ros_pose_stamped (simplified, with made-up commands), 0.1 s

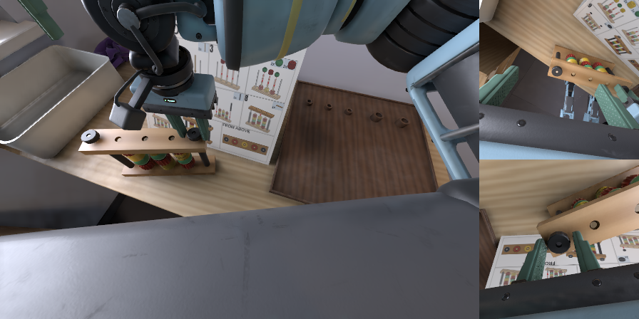R 415 69 930, 0 0 -100, 24 97 0, 39. L 498 295 1085, -9 0 -100, 0 -100 0, 110. Base. Head -6 63. Camera 204 -6 1202, 45 -4 -89, -10 -100 0
right_pose: {position: {x: 0.4147, y: 0.0694, z: 0.9305}, orientation: {x: -0.122, y: -0.993, z: 0.000, w: 0.001}}
right_gripper: {position: 0.0386}
left_pose: {position: {x: 0.4983, y: 0.2948, z: 1.0853}, orientation: {x: -0.999, y: 0.000, z: 0.044, w: 0.000}}
left_gripper: {position: 0.1100}
base: {forward: 0.0000, left: 0.0000, turn_left: 0.000}
head: {pan: -0.097, tilt: 1.098}

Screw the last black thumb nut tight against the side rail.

right_pose: {position: {x: 0.4149, y: 0.0695, z: 0.9302}, orientation: {x: -0.007, y: -1.000, z: 0.000, w: 0.001}}
right_gripper: {position: 0.0206}
left_pose: {position: {x: 0.4983, y: 0.2950, z: 1.0852}, orientation: {x: -0.999, y: 0.000, z: 0.044, w: 0.000}}
